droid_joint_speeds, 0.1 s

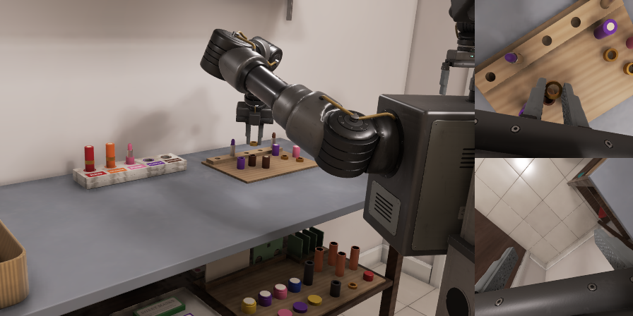R joints 141 16 -141 68 -84 55 122, 572 -312 263, 0 0 -100, 0 100 0, 110. L joints 115 33 -114 80 -69 13 -56, 663 301 84, 29 -7 -95, -25 -97 0, 23. Torso joints 549. Base. Camera -761 623 460, 94 -18 -29, -17 -98 5

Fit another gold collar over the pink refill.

[0.00, 0.01, 0.00, 0.01, 0.00, 0.00, 0.00, 0.00, 0.13, 0.36, -0.04, 0.04, -0.17, -0.09, 0.08, 1.00, -0.001, 0.000, 0.000, 0.00]
